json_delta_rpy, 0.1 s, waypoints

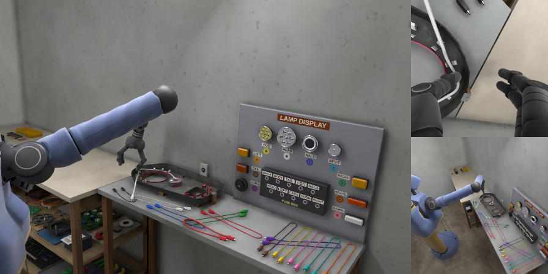R 727 -578 88, 10 24 -97, 39 88 26, 78, tips 0 -51 177, 15 49 178, -15 50 178. Base. Camera -1272 -597 832, 94 -19 -28, -19 -98 4

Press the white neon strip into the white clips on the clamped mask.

{"arm": {"position": {"x": -1.4, "y": -4.3, "z": -12.0}, "rotation": {"roll": 0.3, "pitch": -0.1, "yaw": -0.1}, "thumb": {"thumb_x": 0.0, "thumb_y": -0.5, "thumb_z": 0.0}, "index": {"index_x": 0.0, "index_y": -1.1, "index_z": 0.0}, "middle": {"middle_x": 0.0, "middle_y": -0.1, "middle_z": 0.1}}, "base": {"forward": 0.1, "left": 0.1, "turn_left": 0.1}}
